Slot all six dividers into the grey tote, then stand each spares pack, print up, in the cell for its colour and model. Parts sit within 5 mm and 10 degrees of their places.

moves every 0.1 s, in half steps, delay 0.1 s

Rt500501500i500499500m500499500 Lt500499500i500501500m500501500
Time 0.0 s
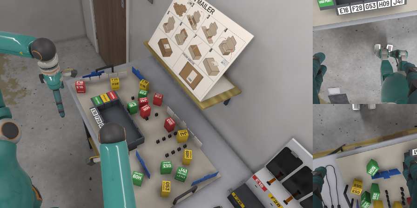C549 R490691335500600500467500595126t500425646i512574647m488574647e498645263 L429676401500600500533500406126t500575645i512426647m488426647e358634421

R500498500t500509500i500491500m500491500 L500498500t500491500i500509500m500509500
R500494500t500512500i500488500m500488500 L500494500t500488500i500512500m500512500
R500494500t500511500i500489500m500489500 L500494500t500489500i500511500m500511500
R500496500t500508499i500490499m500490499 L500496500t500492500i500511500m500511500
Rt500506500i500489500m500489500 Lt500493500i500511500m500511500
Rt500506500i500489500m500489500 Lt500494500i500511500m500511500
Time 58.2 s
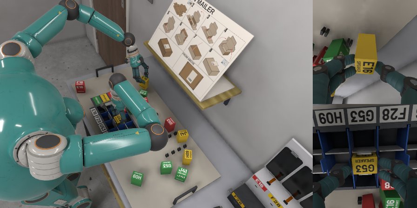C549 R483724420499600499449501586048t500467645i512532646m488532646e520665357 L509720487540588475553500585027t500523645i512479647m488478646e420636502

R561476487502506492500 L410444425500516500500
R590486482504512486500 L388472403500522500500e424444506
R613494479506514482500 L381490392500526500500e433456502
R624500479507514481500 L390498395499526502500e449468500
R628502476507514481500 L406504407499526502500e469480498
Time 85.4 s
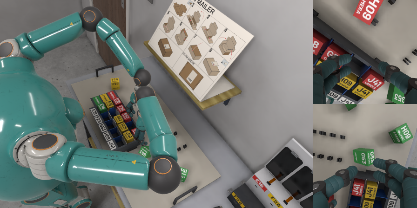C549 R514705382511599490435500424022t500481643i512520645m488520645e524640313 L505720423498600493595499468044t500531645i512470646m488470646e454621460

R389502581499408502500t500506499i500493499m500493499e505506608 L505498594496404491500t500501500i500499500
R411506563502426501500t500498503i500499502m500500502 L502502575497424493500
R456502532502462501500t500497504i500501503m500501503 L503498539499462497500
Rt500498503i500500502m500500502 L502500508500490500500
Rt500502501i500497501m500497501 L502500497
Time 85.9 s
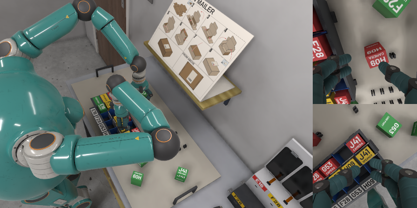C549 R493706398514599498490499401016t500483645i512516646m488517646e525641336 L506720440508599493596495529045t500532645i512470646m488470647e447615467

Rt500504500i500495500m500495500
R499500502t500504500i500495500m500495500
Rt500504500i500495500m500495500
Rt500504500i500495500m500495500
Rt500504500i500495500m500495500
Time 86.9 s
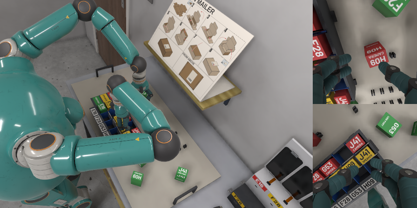C549 R493706398514599498489500401027t500477645i512521647m488521647e525641336 L506720440508599493596495529045t500532645i512469646m488470647e448615467

hold
hold
hold
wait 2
R514504492502510501500
R531508479503524502500 L501500498t500505500i500495500m500495500
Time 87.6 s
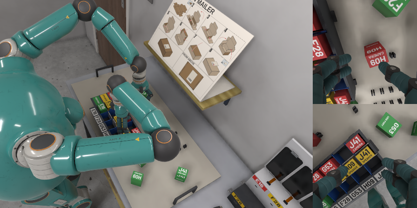C549 R493706398514599498489500401057t500462645i512536647m488536647e525641336 L506720440508599493596495529045t500532645i512469646m488470647e448615467

R560514461507548504500 L500498488503504499500m500494500
R585520448509568505500 L502496473507512497500i500495500m500495500
R602528435509580505500 L504498442511524493500
R610534428509588505500 L507498414518536490500
R613538428509592505500 L508500389526548488500
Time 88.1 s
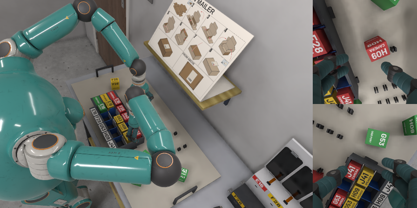C549 R511710387509600498444504417057t500462645i512536647m488536647e525644316 L506719434510599496598491519055t500536645i512465646m488465647e449613461

R615538429509592505500 L509498375530552488500
R615538429506590506500e481504442 L508500370531554491500
R612536429504590505500e485502459 L509500372532554493500
R606532435504584505500e489506472 L508504374534552494500
R596524441502576504500 L508508374534550497500
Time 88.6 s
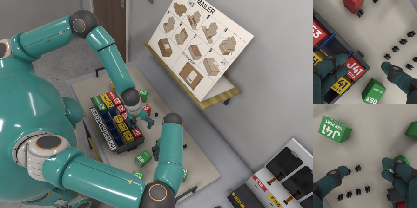C549 R541721367503600499401503488057t500462645i512536647m488536647e520646298 L509720402522596515594484469055t500536645i512464646m488464646e455610427

R571516456501556503500 L506512380533548499500
R541512473501534503500 L505520394532542501500
R519504488500516500500 L504516423523530500500
L503510453513520501500
L502504480
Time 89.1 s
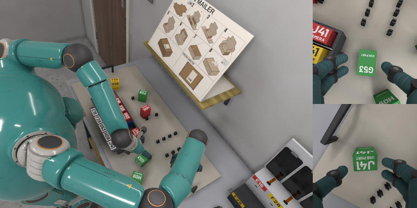C549 R557725356499600500406499533057t500462645i512536647m488536647e519648296 L510723374532589532573498432055t500536645i512464646m488464647e455622399

hold
L500500500500500500500
L500500500
hold
L499504502
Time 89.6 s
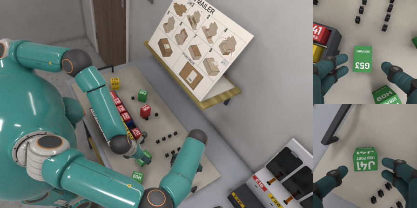C549 R557725356500600500406500533057t500462645i512536647m488536647e519648295 L511724371533589533570500429055t500536645i512464646m488464646e454624397

L497524505e509518508
L496548507e519540516
L497566505e524560519
L500570504t500496500i500504500m500504500e523568516
L501556503t500495500i500505500m500505500e519562516
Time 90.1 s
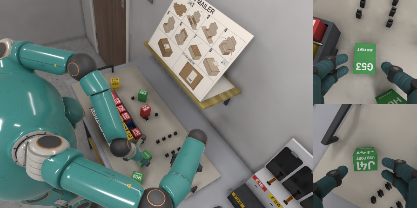C549 R557725356500600500406500533057t500462645i512536647m488536647e519648296 L510732372533589532570500429055t500536645i512464646m488464646e458632400

L500538500m500505500e512546514
L500518500t500496500i500505500m500505500e507524509
R500502500 Lt500496500i500505500m500505500
L500504500500500500500t500496500i500505500
Lt500501500i500501500m500505500
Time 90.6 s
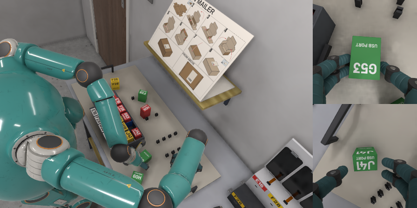C549 R557725356500600500406500533057t500462645i512536647m488536647e519648296 L510741372533589533570500429045t500531645i512470646m488469646e460641403

Lt500501500i500499500
L501502498
L501488498
L501470498i500501500m500501500
L500434500t500494499i500505499m500502499
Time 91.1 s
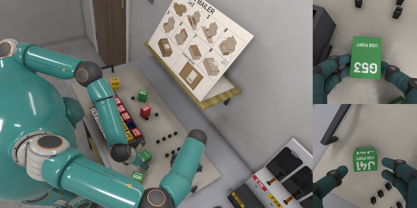C549 R557725356500600499406500533057t500462645i512536647m488536647e519648296 L510739372533589533570500429044t500532645i512470647m488472647e460641403

L497408498496496502500t500488497i500508498m500506498
L492400498486486512500t500486497i500510498m500509498
L488408497474476524500i500510498
L489436503459464534500t500487497i500511498m500510498
L495466509445454537500
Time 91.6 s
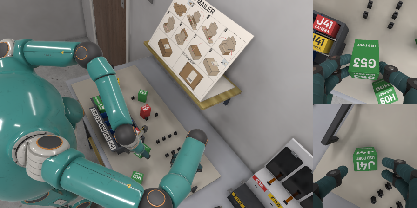C549 R557725356500600500406500533057t500462645i512536647m488536647e519648296 L508716371519595523579499438040t500529645i512472646m488472646e460627412

L506488517436448537500
L517498526430448531500
L530504536428448523500
L542506543428448515500
L555508552425448509500
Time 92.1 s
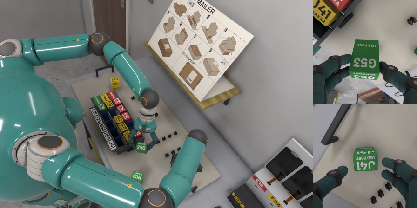C549 R557725356500600500406500533057t500462645i512536647m488536647e519648296 L512714376494593464598500482039t500529645i512472646m488472646e463638443

L567512559425448502500
L576516564431450494500
L578518560441454490500
L563516547455466489500
L540512531472480493500
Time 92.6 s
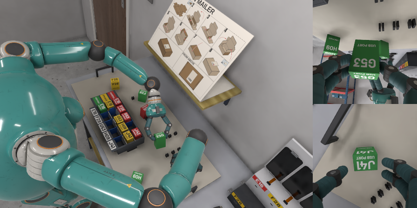C549 R557725356500600500406500533057t500462645i512536647m488536647e519648296 L529715389519558421597501524039t500529645i512472646m488472646e454666470

L520504514487490495500
L505502503
hold
hold
hold
L500486500
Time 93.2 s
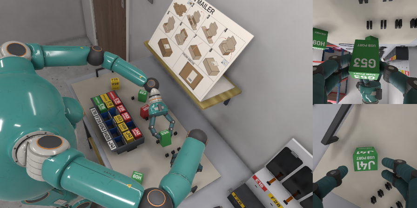C549 R557725356500600500406500533057t500462645i512536647m488536647e519648296 L535716393529547416594500533039t500529645i512472646m488472646e451674471

L501472498503500502500
L504472498516504507500
L505484496530506513500
L505496491543508518500
L505506491549510522500
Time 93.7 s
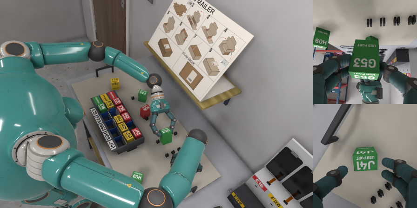C549 R557725356500600500406500533057t500462645i512536647m488536647e519648296 L536712393525557422595501531039t500529645i512472646m488472646e454665469

L506506494541508517500
L504504498526504511500
L502504501513502505500
hold
hold
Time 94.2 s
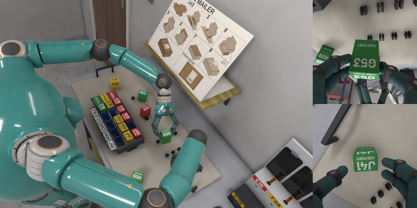C549 R557725356500600500406500533057t500462645i512536647m488536647e519648296 L536714392512580442596505527039t500529645i512472646m488472646e462653455

hold
L498504499
L498512499
L498526499
L500540500
L500550500
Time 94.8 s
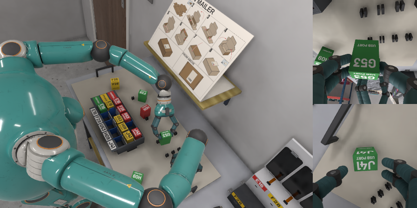C549 R557725356500600500406500533057t500462645i512536647m488536647e519648296 L536717392512580442596505527039t500529645i512472646m488472646e462655454

R500502500 L500554500
R498508496 L500550500
R494516494 L499544502
R496520495 L500532500
R499522497t500504500i500496500m500496500 L500520500t500490498i500508498m500507499
